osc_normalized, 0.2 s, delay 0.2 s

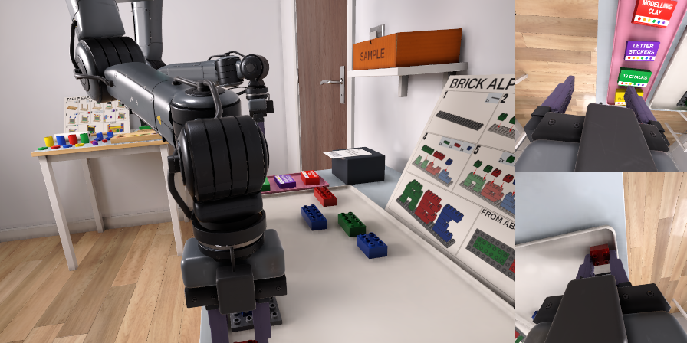R 288 -541 788, 0 0 -100, -99 -10 0, 31. L 320 140 881, 0 0 -100, 0 -100 0, 94. Base. Camera 323 -821 1062, -2 96 -28, 100 0 -7

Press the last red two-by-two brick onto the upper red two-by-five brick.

[0.000, 0.000, 0.050, 0.000, 0.000, 0.000, 0.65, 0.000, 0.000, 0.000, 0.000, 0.000, 0.000, -1.00, 0.000, 0.000, 0.000]
